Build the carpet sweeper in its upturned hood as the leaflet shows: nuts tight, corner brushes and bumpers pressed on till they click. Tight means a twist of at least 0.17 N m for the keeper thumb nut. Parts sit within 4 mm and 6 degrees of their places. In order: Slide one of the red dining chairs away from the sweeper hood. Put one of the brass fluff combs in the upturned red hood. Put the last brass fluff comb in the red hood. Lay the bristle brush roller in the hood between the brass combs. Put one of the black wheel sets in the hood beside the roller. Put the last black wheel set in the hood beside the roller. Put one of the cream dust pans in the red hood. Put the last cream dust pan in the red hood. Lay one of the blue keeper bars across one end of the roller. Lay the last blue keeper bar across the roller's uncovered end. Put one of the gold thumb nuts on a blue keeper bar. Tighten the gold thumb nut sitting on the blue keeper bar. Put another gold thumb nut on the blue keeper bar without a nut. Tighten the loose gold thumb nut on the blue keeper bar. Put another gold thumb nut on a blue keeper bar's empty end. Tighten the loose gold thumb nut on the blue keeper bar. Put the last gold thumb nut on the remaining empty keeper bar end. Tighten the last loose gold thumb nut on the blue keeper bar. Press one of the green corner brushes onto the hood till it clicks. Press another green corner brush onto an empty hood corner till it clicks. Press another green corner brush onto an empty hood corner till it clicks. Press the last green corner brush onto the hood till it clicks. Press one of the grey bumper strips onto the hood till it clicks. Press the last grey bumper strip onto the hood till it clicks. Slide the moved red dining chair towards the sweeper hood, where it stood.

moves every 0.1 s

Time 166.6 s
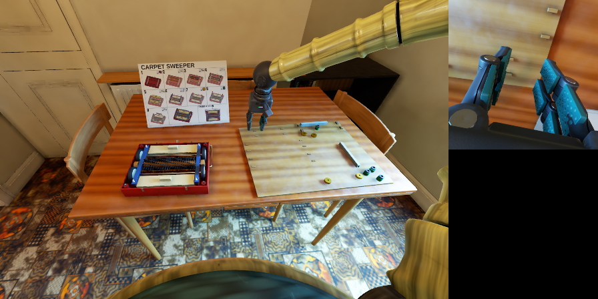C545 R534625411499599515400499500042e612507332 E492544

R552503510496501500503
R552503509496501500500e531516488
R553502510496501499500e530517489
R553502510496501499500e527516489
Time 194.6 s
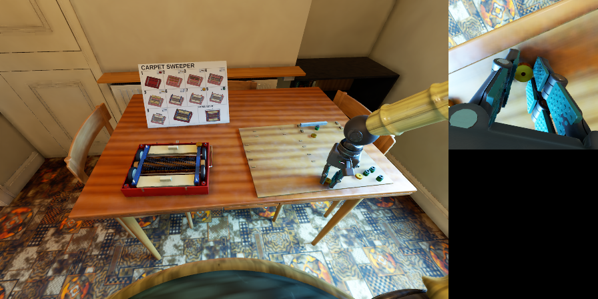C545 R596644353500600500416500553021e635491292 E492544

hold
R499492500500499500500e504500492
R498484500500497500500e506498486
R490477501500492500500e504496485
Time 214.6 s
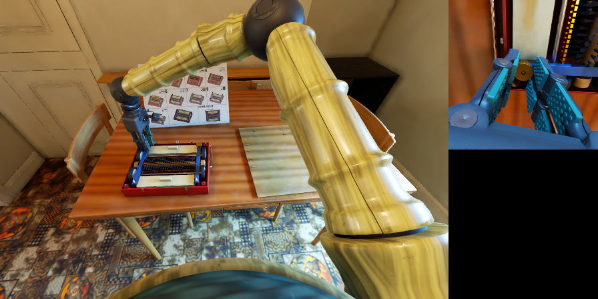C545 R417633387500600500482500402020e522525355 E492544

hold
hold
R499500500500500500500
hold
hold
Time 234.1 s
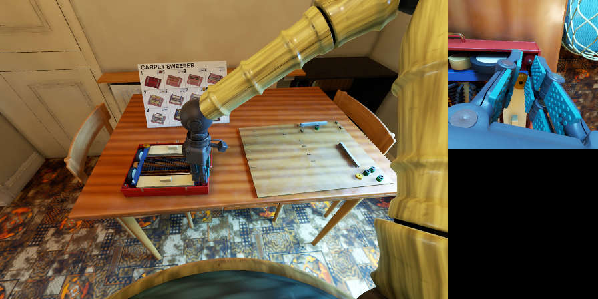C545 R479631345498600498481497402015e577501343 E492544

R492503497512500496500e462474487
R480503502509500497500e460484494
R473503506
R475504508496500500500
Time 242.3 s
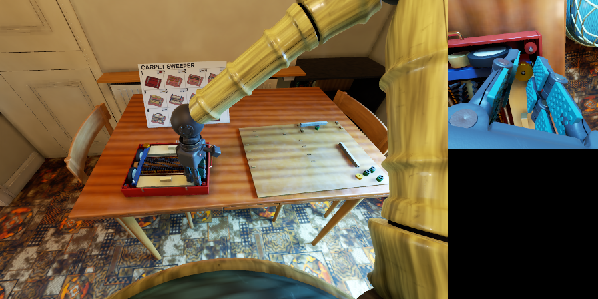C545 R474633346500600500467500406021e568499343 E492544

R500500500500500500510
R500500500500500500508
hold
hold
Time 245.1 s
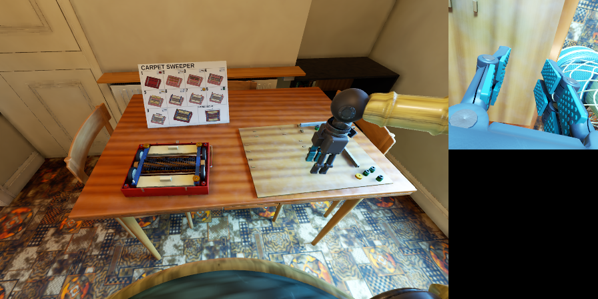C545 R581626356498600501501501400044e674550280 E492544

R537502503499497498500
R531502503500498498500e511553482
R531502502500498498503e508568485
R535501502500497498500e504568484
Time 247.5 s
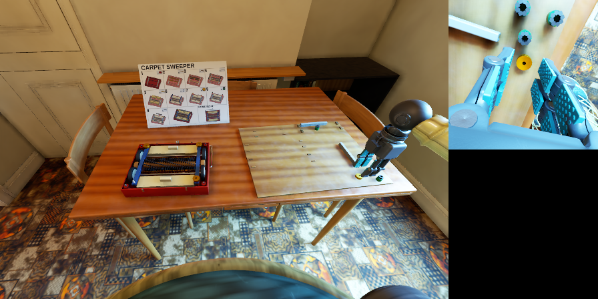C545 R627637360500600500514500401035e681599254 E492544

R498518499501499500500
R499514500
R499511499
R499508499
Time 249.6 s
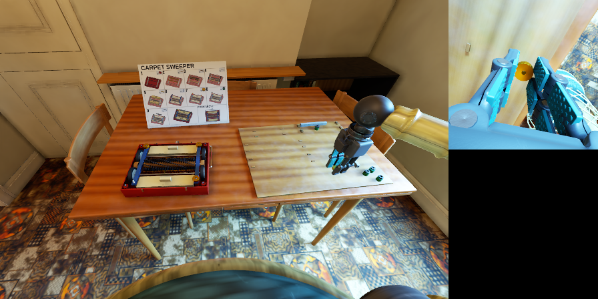C545 R596631357502600500527499404022e680579269 E492544

R446496497500495502500
R447496496500495502500
R447496496500495501500
R446495496500494501500
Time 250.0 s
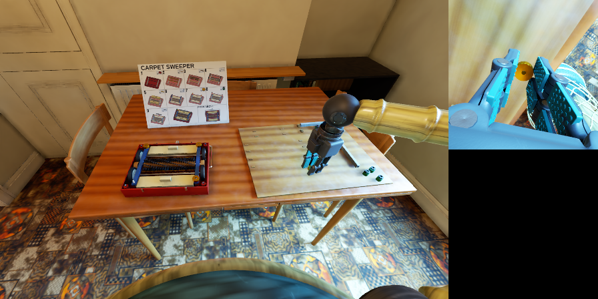C545 R573629355501600500534500406022e673559287 E492544

R445495496500494501500
R446495497500495501500
R446496497500495501500e465466544
R446496497500495502500
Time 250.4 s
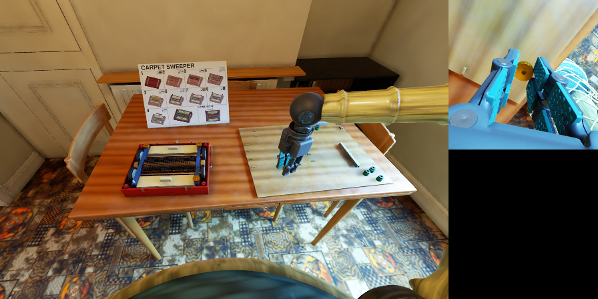C545 R549628353502600500542499409022e658540306 E492544

R446495496500495502500
R446495497500495501500e457473540
R446495497500495501500e455477538
R446496497500495501500e453479536
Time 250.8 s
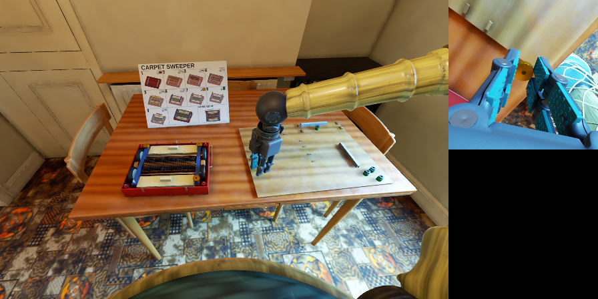C545 R526626351501600500549500413022e639527324 E492544

R446495497500495501500e451482534
R446495497500495501500e451485531
R446496496500495501500e450486528
R446496496500495501500e449488526
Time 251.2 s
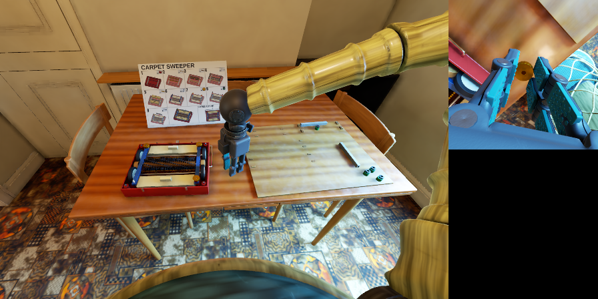C545 R503624349501600500555499417022e616519338 E492544

R446495497500495501500e450490524
R446495498500495501500e450493522
R446496497500495501500e450495519
R446496497500495501500e450496516
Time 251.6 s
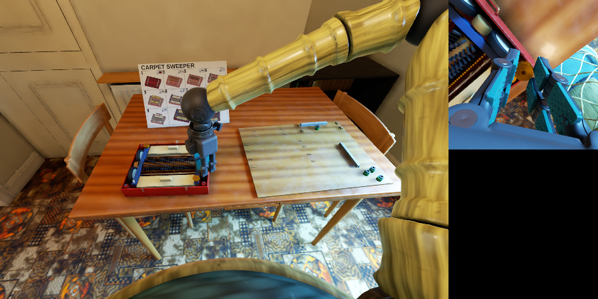C545 R479622347501600500561499421022e592515347 E492544

R446495497500495501500e450497514
R447495497500495501500e450498512
R447495497500495501500e451500510
R446496497500495501500e451502509
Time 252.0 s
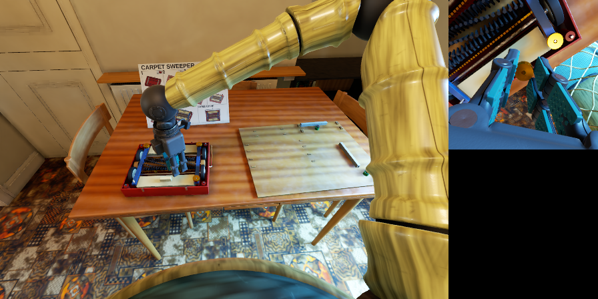C545 R456620346501600500567499426022e569514352 E492544

R446496497500495501500e451503507
R446495497501495501500e452504505
R447497497501495501500e452505503
R449501497500495501500e454507502
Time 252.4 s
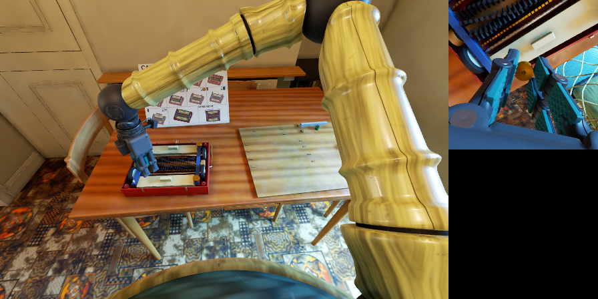C545 R433619344501600500573499431022e547516355 E492544

R453506498500496501500e457511502
R465512498500497501500e468513503
R477518499501498501500
R489517500501499501500
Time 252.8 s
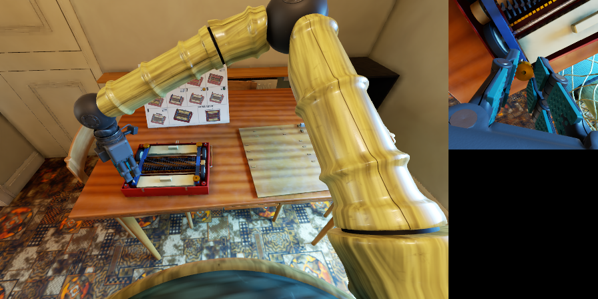C545 R420626342501600500576499435022e531521355 E492544

R496513501
R500506501
R501502500
R500500500
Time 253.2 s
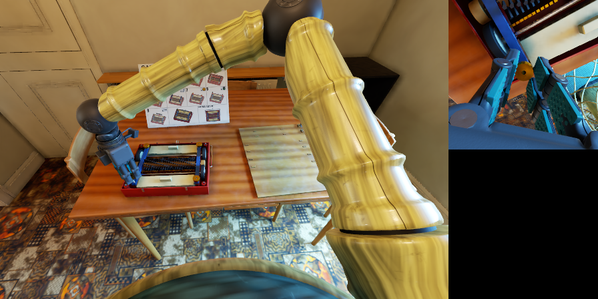C545 R419628343500600500576500435022e530523356 E492544

hold
hold
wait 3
R501500499
hold
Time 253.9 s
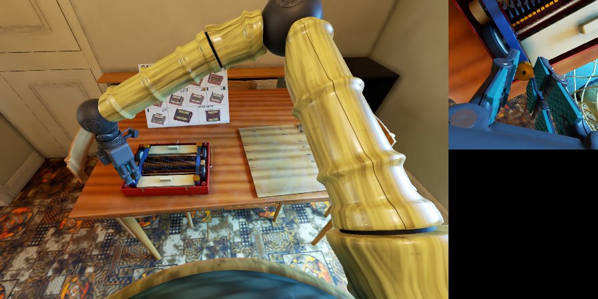C545 R419628343500600500576500435022e530523355 E492544

hold
hold
R500501500
R500502500
R499504500
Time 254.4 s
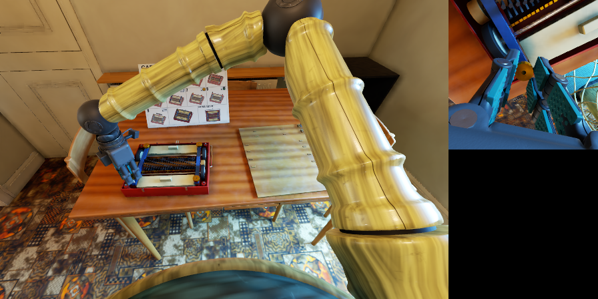C545 R420629343500600500576500435022e530523356 E492544

R499505500
R500505500
R500503500
R500503500
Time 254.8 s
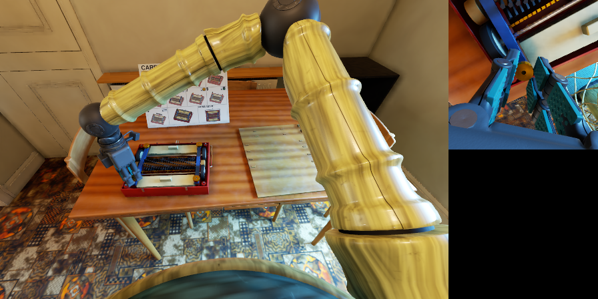C545 R419631343500600500576500435022e529524356 E492544

R500504500e501506503
R500504499e501506503
R500500500e499498499
Re499496498
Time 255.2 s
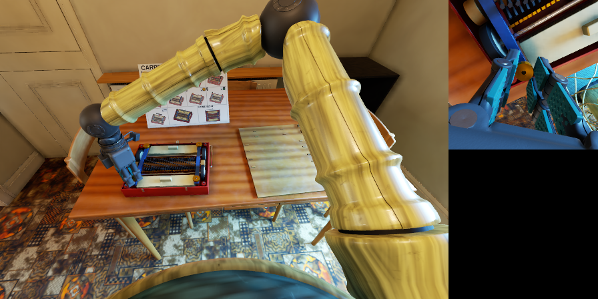C545 R419631343500600500576500435022e529524356 E492544

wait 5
R500501499
hold
R500502499
hold
hold
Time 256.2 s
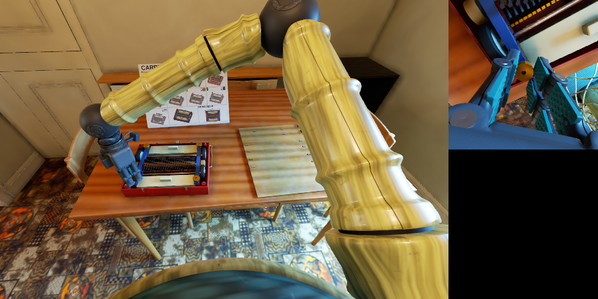C545 R419631343500600501576500435022e529524356 E492544

hold
R499502499
hold
R499502500
R500502501
R501502501
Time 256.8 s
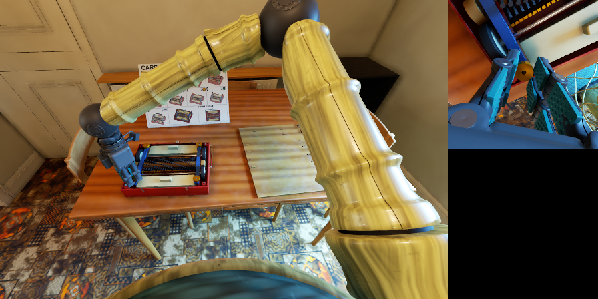C545 R419631343500600500576500435022e529524356 E492544

hold
hold
R502502500
R502502499
R500502498
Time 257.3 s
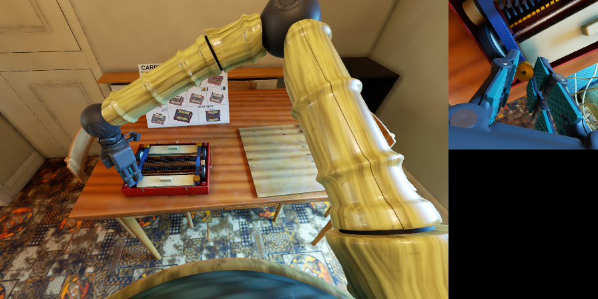C545 R420631343500600500576500435022e529523356 E492544

hold
R498502498499499500500
R497502499
hold
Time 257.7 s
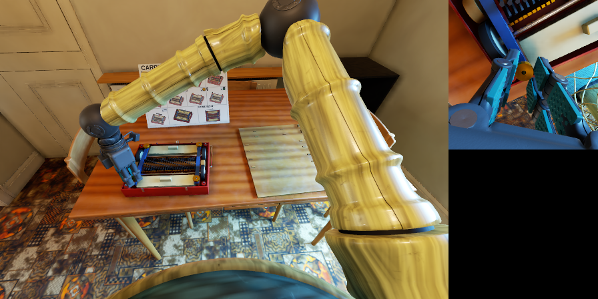C545 R419631342500600500576500435022e529524356 E492544

R498502500
R499502501
hold
R500501500
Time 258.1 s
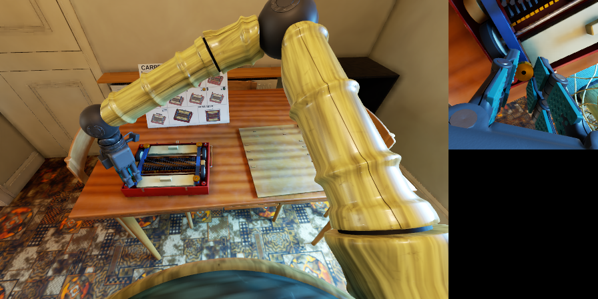C545 R419632343500600500576500435022e528524356 E492544

hold
R500502500
R500502500
R500502500
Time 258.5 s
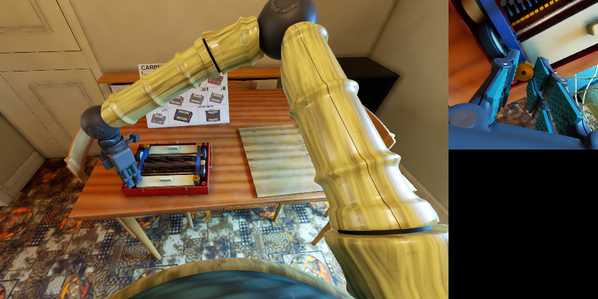C545 R419633342500600500576500435022e528525356 E492544

R500502500
R500503500
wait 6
R500500500
hold
hold
hold
hold
R500500500500500500510
R500500500500500500507
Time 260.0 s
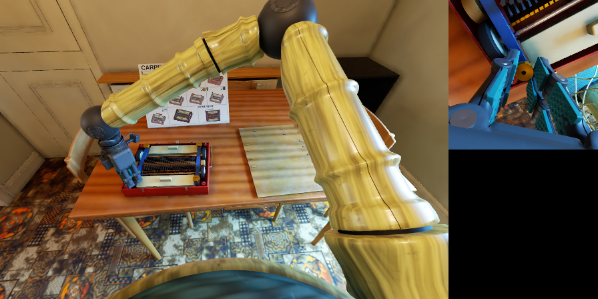C545 R419633342500600500576500435023e528524356 E492544

hold
hold
R500499500
R500494500
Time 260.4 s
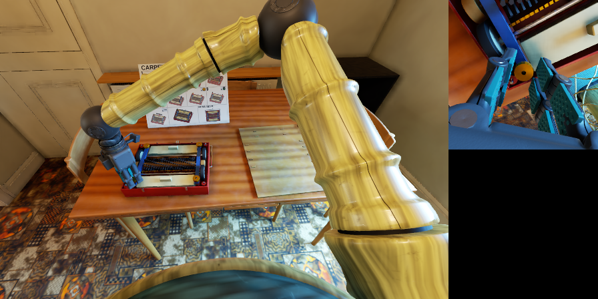C545 R419633342500600500576500435029e528524356 E492544

R500491500500500500487
R500493499
hold
hold
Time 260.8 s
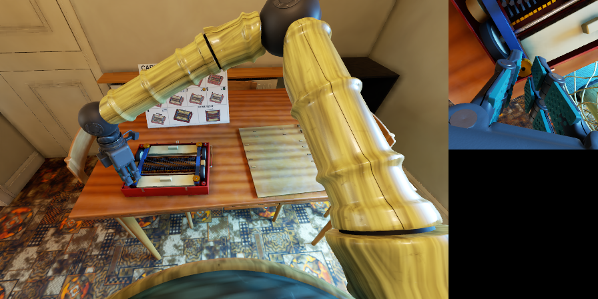C545 R419630342500600500576500435016e529523355 E492544

R500501501499500499500
R504503506496500495500
R508505511495500493500
R509505512500500499500
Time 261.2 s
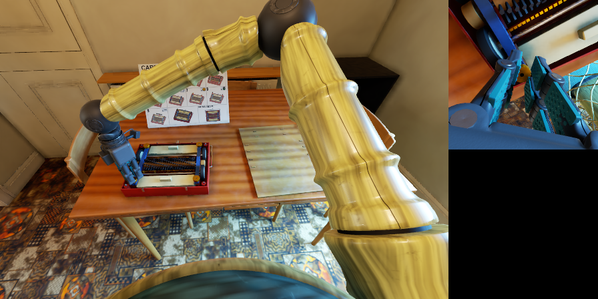C545 R421631345506600495576492435016e528525356 E492544

R510504509506500506500e519495501
R504503499509500510500
R496502491509500509500
R486503482505500505500
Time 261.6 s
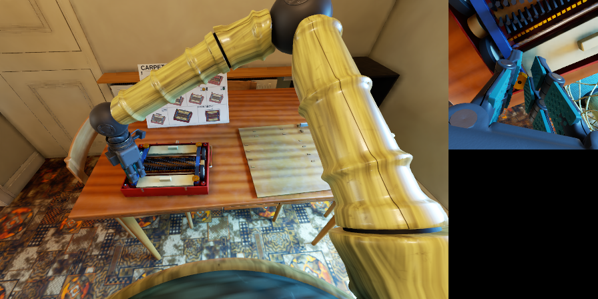C545 R421631345494600505576508435016e533521355 E492544

R480503478501500501500
R481504482496500496500e476508499
R487505490492500492500e478517504
R496504501491500491500e486519506
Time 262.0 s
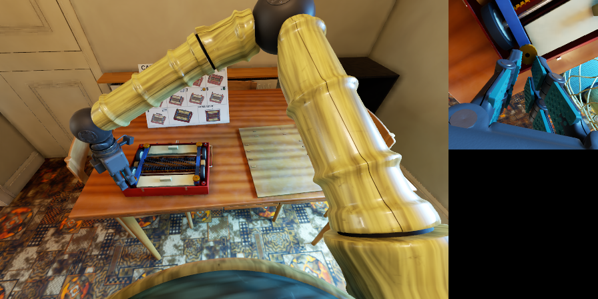C545 R416631338500600501576501435016e524522354 E492544

R505503510491499492500e497518508
R514503517e510512508
R520503521499500500500e520505507
R519504518504500504500e525497504
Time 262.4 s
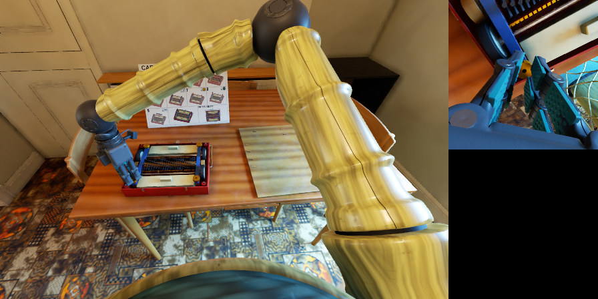C545 R420631344507600494576491436016e527527357 E492544

R513504511508500508500e523491500
R503503500509500510500
R495502490508500509500
R486502482505500505500
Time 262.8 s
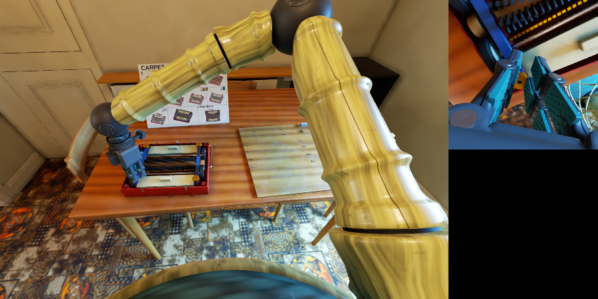C545 R422631345494600505576508435016e533521356 E492544

R480503478501500500500
R481504483496500495500
R487505490493500492500
R496504501491500491500e487520507
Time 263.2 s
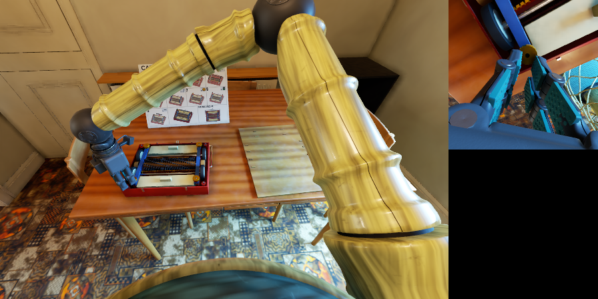C545 R415631338500600502576501435016e523522354 E492544

R505503510491500492500
R514503518494500495500
R520503521499500499500
R519503518504500505500
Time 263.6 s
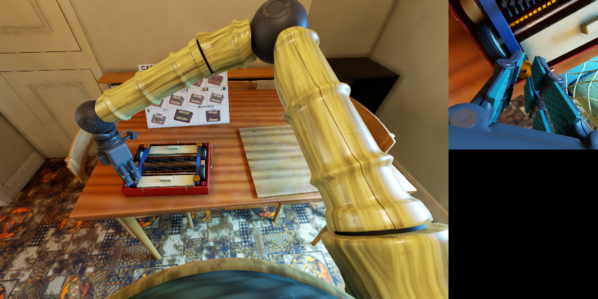C545 R420631344508599494576490435016e526526357 E492544

R514504511508500509500e526493501
R504503501509500510500
R495502491508500509500
R486502482505500505500
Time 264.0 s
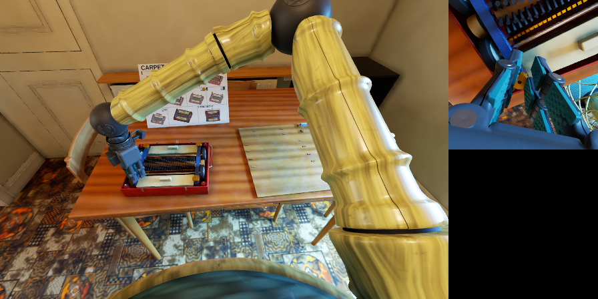C545 R422631345494600505576508435016e533521356 E492544

R480503478501500501500
R481504483496500496500
R488505491492500492500e478516503
R496504501491500490500e487520507
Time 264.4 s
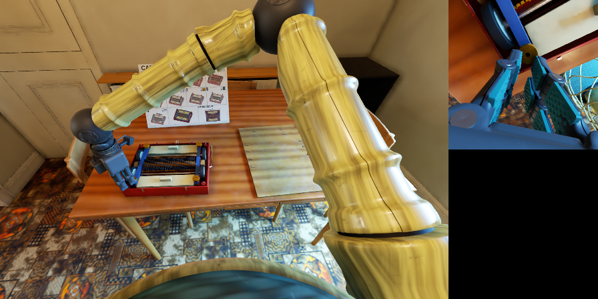C545 R415631338500600501576501435016e524522354 E492544

R505503510492500491500
R514503518495500495500
R520503522499500500500
R519504519503500505500
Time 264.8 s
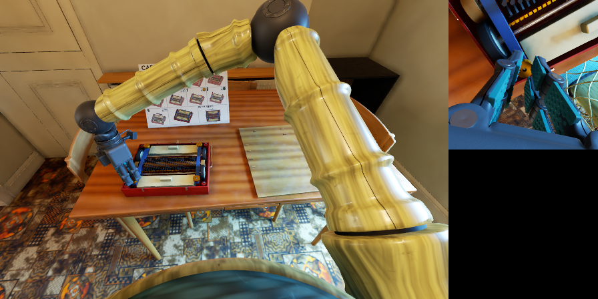C545 R419631344507600494576491435016e526526357 E492544

R514504512507500508500
R504503501509500509500e516488497
R495502491509500509500e504488495
R486502482e490491494
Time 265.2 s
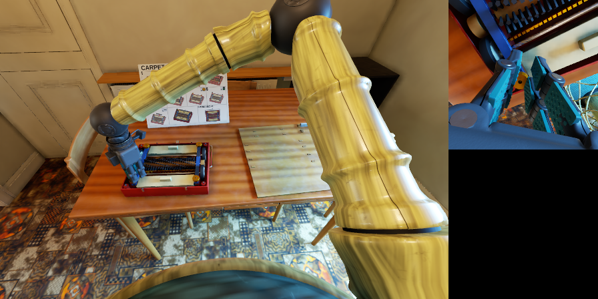C545 R421631345494600505576508435016e533521356 E492544

R481503478501500501500e477497494
R481504483497500496500e476506498
R487505490493500492500
R497504501490500491500
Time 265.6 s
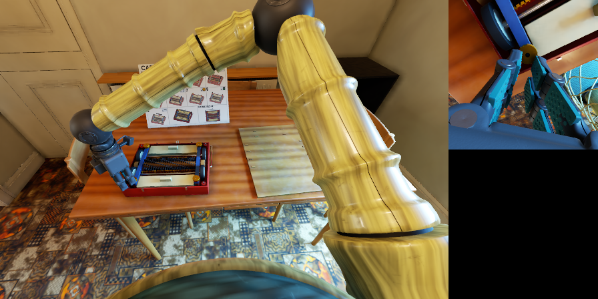C545 R415631338500600502576501435016e523522354 E492544

R505503510490500492500
R515503518494500495500
R520503522499500499500
R518504519504500505500e526499505
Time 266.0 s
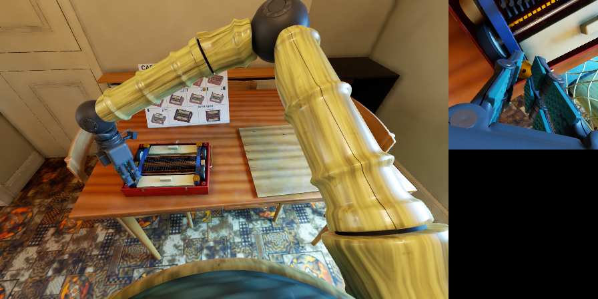C545 R420631344508600494576490435016e526526356 E492544

R514504512507500508500e525496503
R508503507505500505500e515496501
Re504498500
R501503502
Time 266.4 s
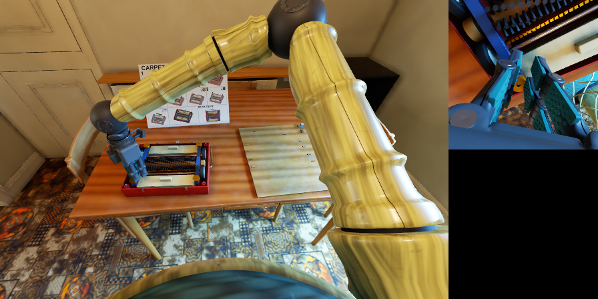C545 R423632347500600500576500435016e533525357 E492544

hold
R501503501501500501500
R497502496505500504500
R492502489508500507500
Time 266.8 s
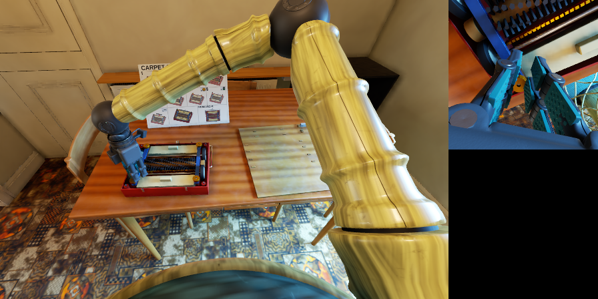C545 R422632347497600502576504435016e534523356 E492544

R485502481505500505500
R481503479501500501500
R482504484496500496500e476508499
R487504490492500492500e477517503
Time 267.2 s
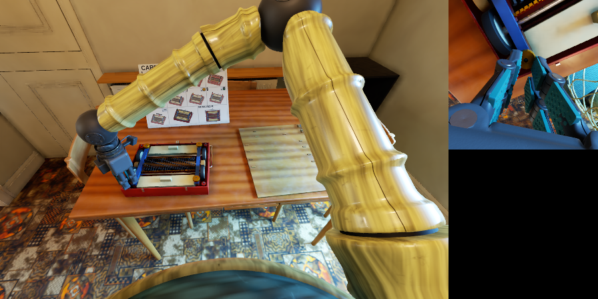C545 R417632339496600505576506435016e526521354 E492544

R496504501491500491500e486520506
R505503510491500492500
R515503518494500495500
R520503522499500499500
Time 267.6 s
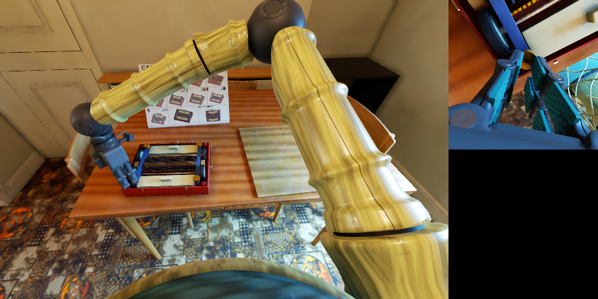C545 R418631342508599493576490435016e524527356 E492544

R519504519504500505500
R513504511508500509500e525492501
R504502500509500510500
R495502492508500509500
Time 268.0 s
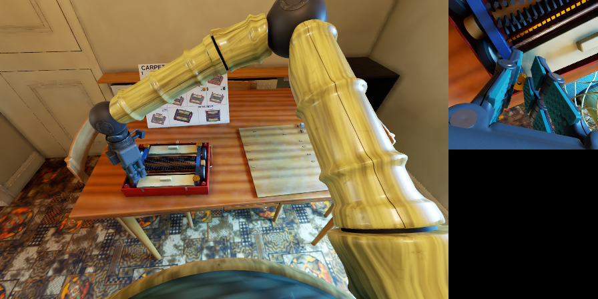C545 R422632346497600503576504435016e533523356 E492544

R486502483505500506500
R481503478501500501500
R482504482496500495500e476508499
R487504490492500492500e478517504
